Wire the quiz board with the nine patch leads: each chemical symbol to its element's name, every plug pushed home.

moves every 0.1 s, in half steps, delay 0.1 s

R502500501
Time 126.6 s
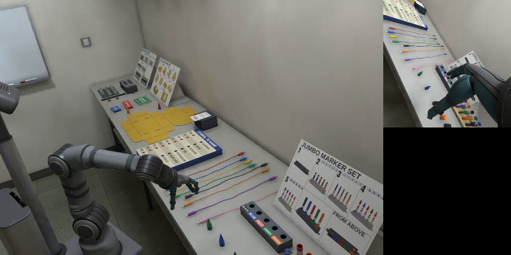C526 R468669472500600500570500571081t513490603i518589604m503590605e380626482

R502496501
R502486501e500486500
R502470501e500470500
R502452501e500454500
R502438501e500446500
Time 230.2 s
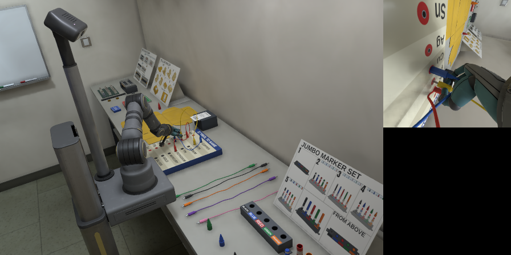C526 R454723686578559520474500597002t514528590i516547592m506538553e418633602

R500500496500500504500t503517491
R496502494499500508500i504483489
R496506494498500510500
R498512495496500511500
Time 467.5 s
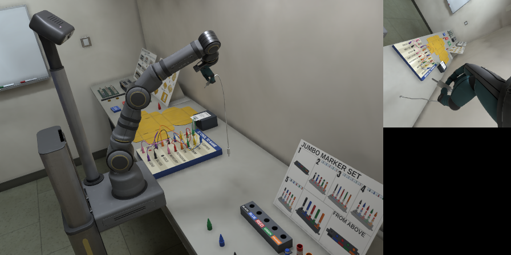C526 R503610573524597510460500592003t515528590i515548591m506538552e437600539

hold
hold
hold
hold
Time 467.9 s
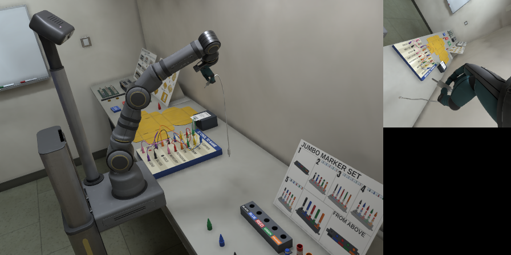C526 R503610573524597510460500592003t515528590i515548591m506538552e437600539

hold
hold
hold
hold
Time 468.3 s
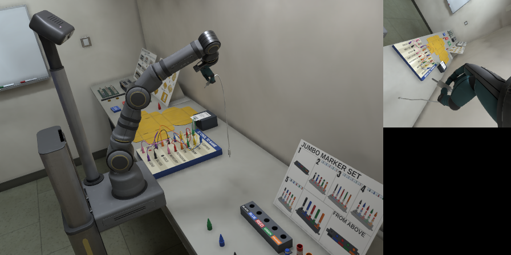C526 R503610573524597510460500592003t515528590i515548591m506538552e437600539

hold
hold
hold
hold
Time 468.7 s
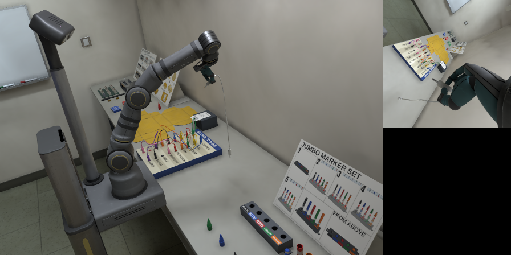C526 R503610573524597510460500592003t515528590i515548591m506538552e437600539

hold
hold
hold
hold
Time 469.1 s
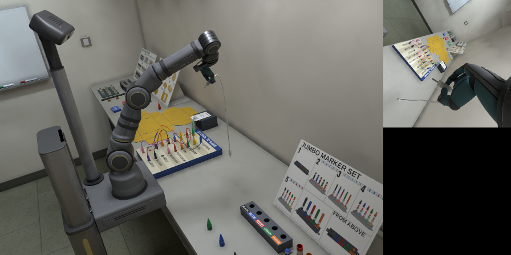C526 R503610573524597510460500592003t515528590i515548591m506538552e437600539

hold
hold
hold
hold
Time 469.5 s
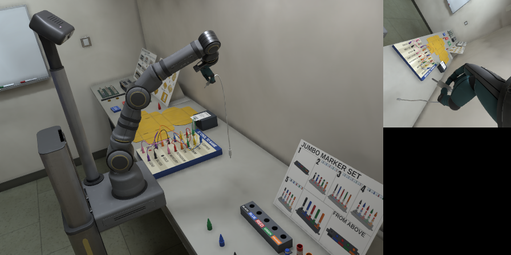C526 R503610573524597510460500592003t515528590i515548591m506538552e437600539

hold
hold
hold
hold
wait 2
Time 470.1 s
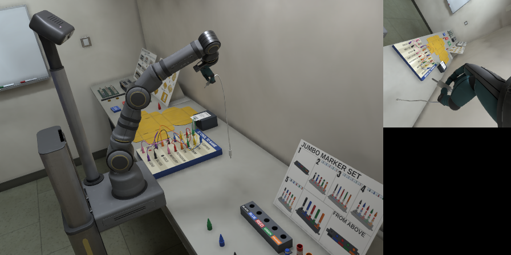C526 R503610573524597510460500592003t515528590i515548591m506538552e437600539

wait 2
R499502502499500502500
R490512509493502506500
R478526522487506512500
R463542539475510518500
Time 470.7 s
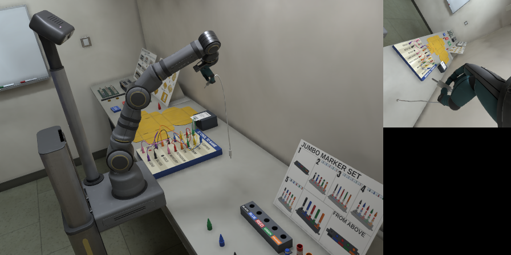C526 R503610573523597509460501592003t515528590i515548591m506538552e437600539

R451556553463516522500
R438574570446522522500t500507497
R424588582431528516500t500509496i502492495
R412600592418534500500t500510495i502490494
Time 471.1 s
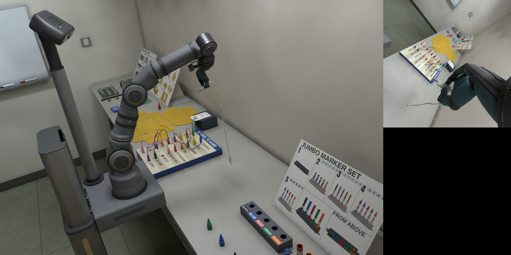C526 R496619580512599491467513593003t515528590i515548591m506538552e432598542

R403606597411536481500t501512494i502489493
R398610599412532456500t502513493i502488492
R399610597419524433500t502514493i502487492
R399606591435510409500
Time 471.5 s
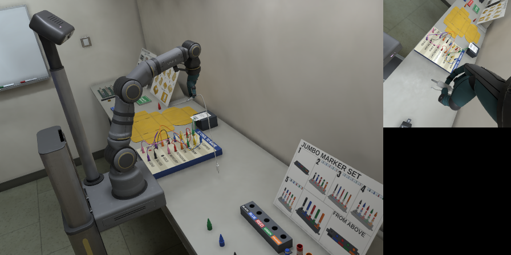C526 R481635594509583445485556582002t514528590i517548591m506538552e425597550

R400600587453494397500
R403594582475476391500
R406590579494458392500
R407588575514440400500
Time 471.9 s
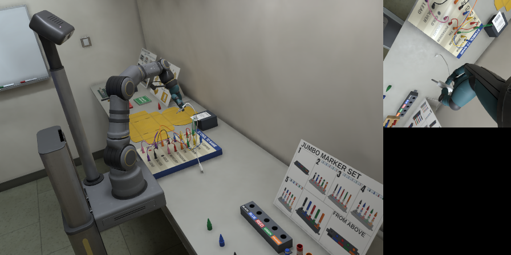C526 R466651607541548423522577560002t514528590i516548591m506538552e416597556

R406588572529428412500
R404586573543416431500
R403586575554408451500
R402590579558406478500
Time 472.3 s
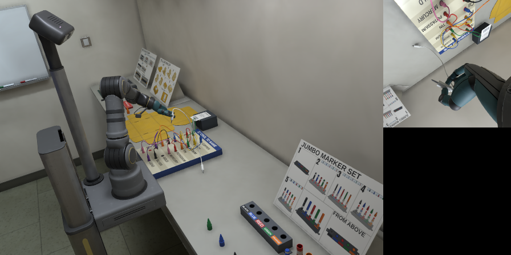C526 R453664620582522448534554577002t514529590i516548591m506538552e409597558

R403598582559408502500
R410610580553420530500
R421620574543432548500
R444630559531450558500
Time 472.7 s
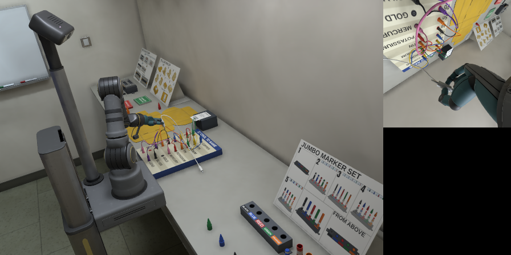C526 R438678635597523500494524597002t514529590i516547591m506538552e407598561

R468636543519468561500
R486632529508482555500t503514493
R499622519504492545500
R504606512501496529500
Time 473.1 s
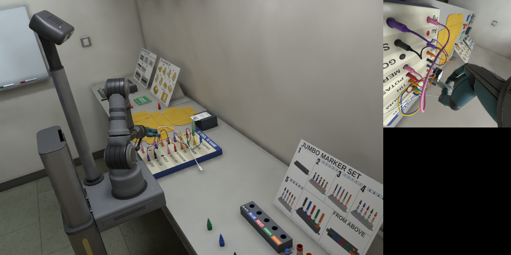C526 R430699645583549526468505595002t514529590i516548591m506538552e411604572

R508590507500500515500
R507572505
R504556501t502514493i502488493
R504536500t501509496i501492496
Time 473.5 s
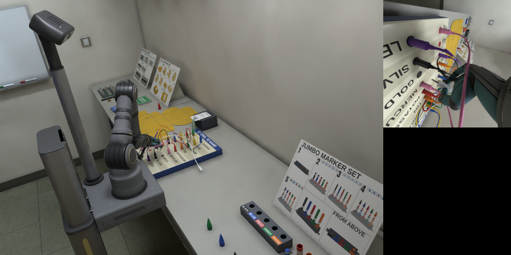C526 R430715647577558527467500594002t514528590i516548591m506538552e415613582

Rt501507497i501494497
hold
Ri501493497
hold
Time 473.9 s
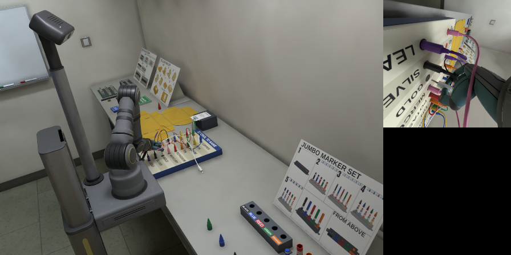C526 R430720647576559527467500594002t514528590i516548591m506538552e416617585

hold
hold
R501498498
hold
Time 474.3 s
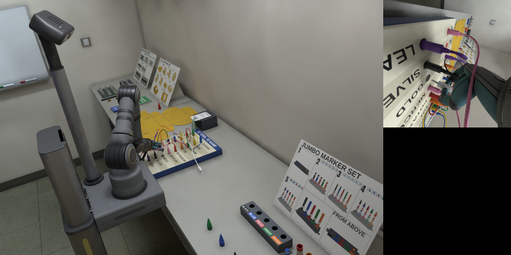C526 R430720647576559527467500594002t514528590i515548592m506538552e416617585

R499502497
R499508497
R500512500
R503512503
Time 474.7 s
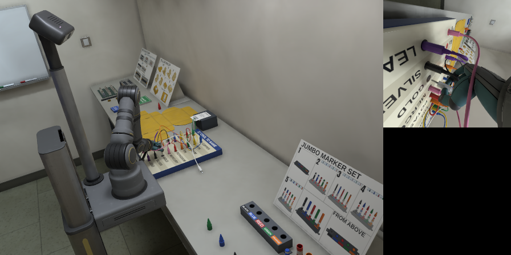C526 R430721647576559527467500594002t514528590i515548592m506538552e416617585

R505510504
R505508504
R506508502
R502508501
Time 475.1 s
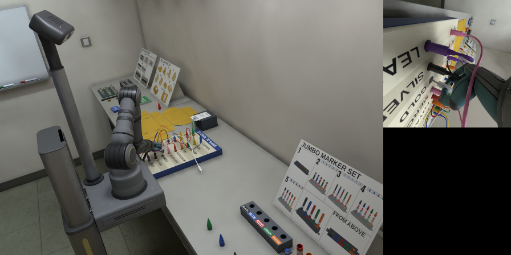C526 R430723648576559527467500594002t514528590i515548592m506538552e417619586

R503506499
hold
hold
Rt502509496i502491495
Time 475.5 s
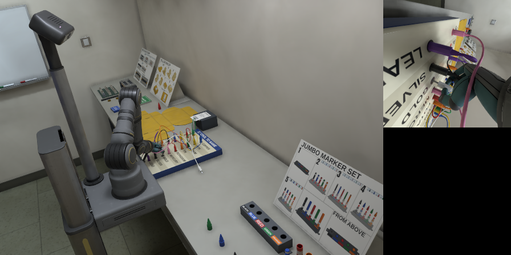C526 R430723648576559527467500594002t514528590i515548592m506538552e417620587

Ri502492496
R501500498t502510495i502490494
R494500493499504504500t502513494i502488493
R488500487497510507500t502514493i502486492
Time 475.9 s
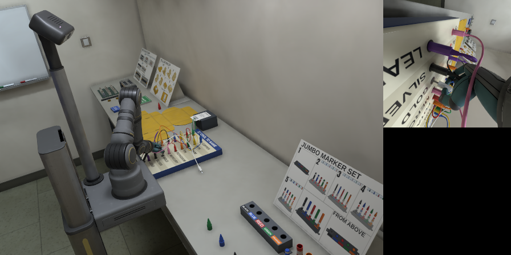C526 R430723648576559527467500594002t514528590i516548591m506538552e417620587

R488508487497514512500t503516491i503485490e489498500
R491516490497514512500t504517490i504483489
R497520492496510509500
R499522493498504506500
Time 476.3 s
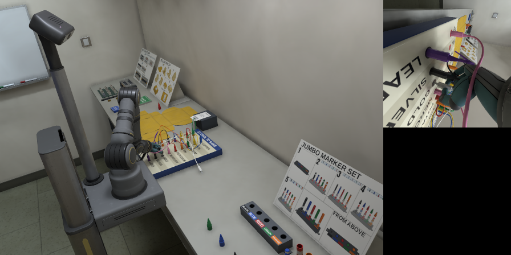C526 R428724646575563521473499596002t514529590i515548592m506538552e416619587

R500518496499488502500
R500518496497476501500
R500518494497470501500
R499518493497474501500
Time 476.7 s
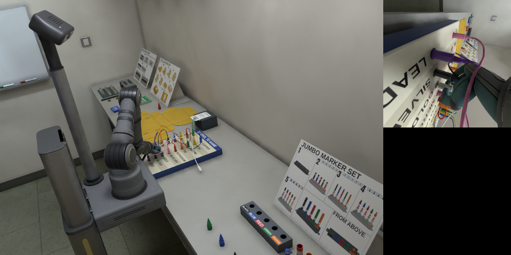C526 R428726646573564525468499595002t513529590i515548592m506538552e416620587

R499520491497488501500
R501520492497504501500
R505518493497520501500
R504512495498532499500
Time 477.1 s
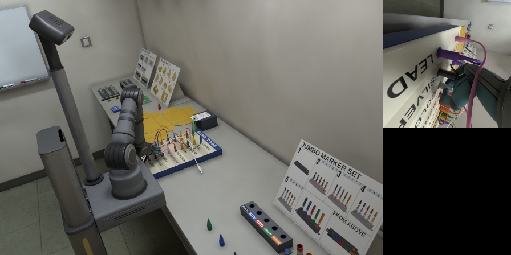C526 R428727646571564529462499593002t512529590i515549592m506538552e418621587

R505512498498540499500
R503512499498542499500
R501510498497538501500
R500510496497530501500
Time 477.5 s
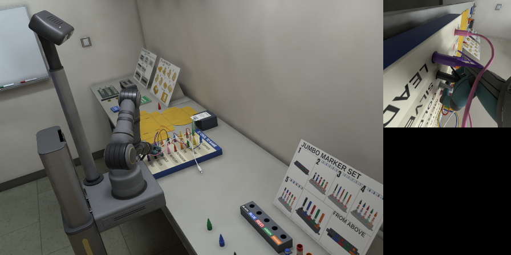C526 R428728646575564515482499598002t512529590i515548591m506538552e416622589

R500510496
hold
hold
hold
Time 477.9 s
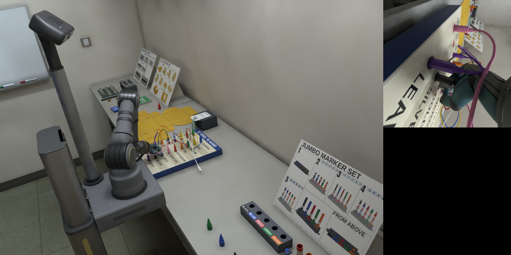C526 R428728646576564507491499600002t512529590i515548591m506538552e414623590

hold
R500504494t505517491
R500500496t504512494i502489493m500499503
R501498496t503501500i500500498m500499505
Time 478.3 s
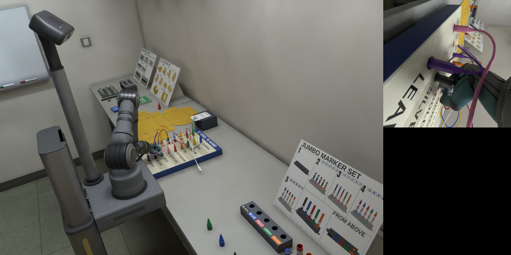C526 R428727646576564507492499600002t512529590i515548592m506538552e414623590

R500498496t503494501i499508499m500499508
R493484495t502492502i496509500m499501506
R488466497t502492501i498509500m499501504
R474442496t500496500i498504501m500500504
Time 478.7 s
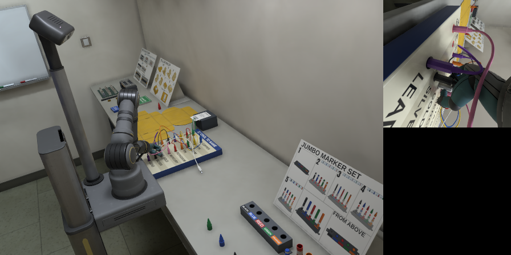C526 R428726646576565506492500600011t514523591i515556591m505537560e414623590

R461424495t500499499i499500500m500499502
R451402493i500499500
R448382494501500498500
R459372494499496491500i500499500
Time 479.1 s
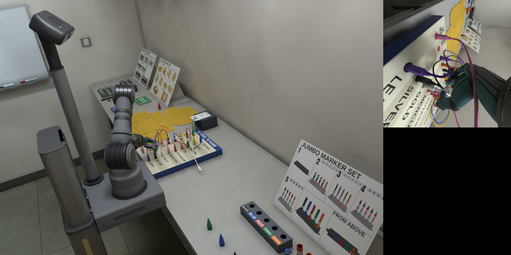C526 R422714645576565506492500600014t514521590i514558592m505537562e412615584

R474368496495494481500
R490368494486490464500
R503368493476488452500
R525376486461490441500
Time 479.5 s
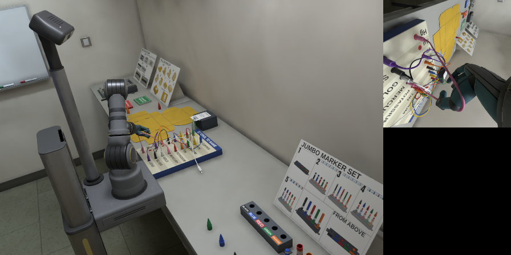C526 R418694645583555507488505599012t516523590i514557592m505537562e408604572

R545386475444494436500
R566412464424502442500t491496501
R585448459405510451500t490496500
R606486461393514466500t497499500
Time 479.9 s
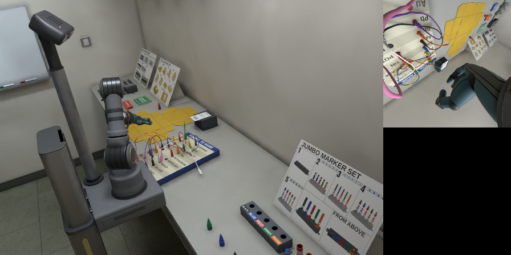C526 R425676640596526497492538592013t514522591i514557592m505537562e407600565

R609502460385512480500t501500500
R601516458385508497500
R591532461384504514500
R582546466388500533500
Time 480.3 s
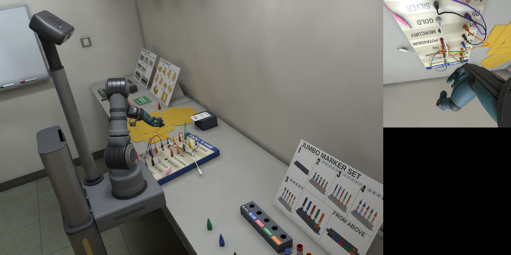C526 R442676634598509480503584554013t514521591i514557592m505537562e411602569

R577554470394496550500
R572558471403490565500
R569562472413486577500
R569564472426484589500
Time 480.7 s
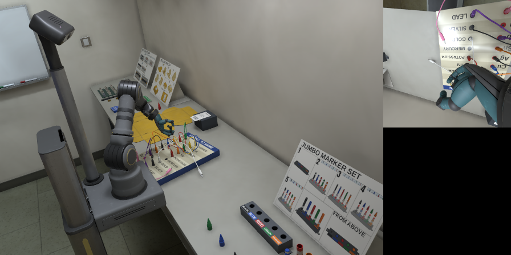C526 R453685629594521474478598500013t514521591i514557592m505537562e420609576

R569566474439484598500
R568570476455482607500
R566576475472484614500
R563582478489486614500
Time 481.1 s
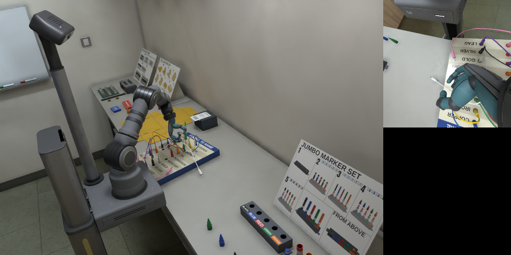C526 R463697625575558469434568467013t514522591i514557592m505537562e434619580

R558586478502490608500
R549588481513496598500
R539586483519500583500
R529580488518504563500
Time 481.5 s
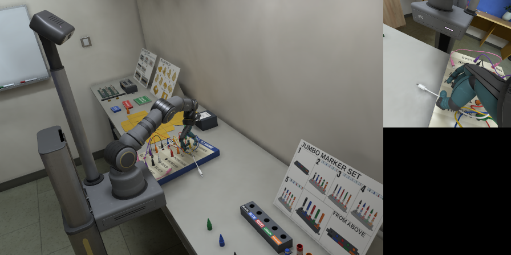C526 R470712622532590471409520463013t514521591i514557592m505537562e449636580

R519574490515506543500
R511566494509506525500
R507554494
R505536498
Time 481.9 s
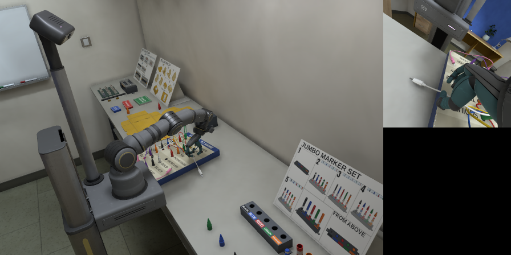C526 R472724621508597478406500467013t514521591i514557592m505537562e455652579

R503520499502500501500
hold
hold
hold
